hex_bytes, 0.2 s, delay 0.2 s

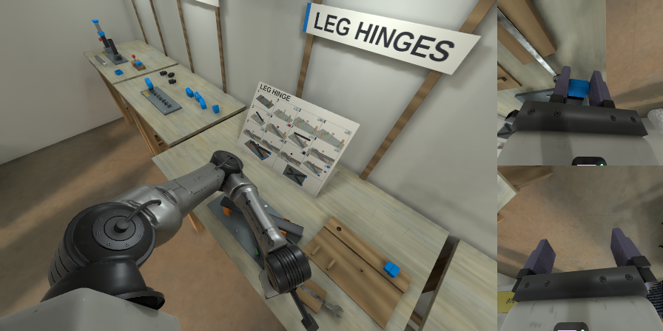R 264 389 -359, 0 100 0, 37 0 -93, 94. L 78 617 110, 0 100 0, -95 0 -31, 33. Base. Head 68 49. Camera 646, 0 75 66, 100 0 0

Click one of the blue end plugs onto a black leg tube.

8008008008008008000007737FA8327FF7FF80EFFF800800800800800
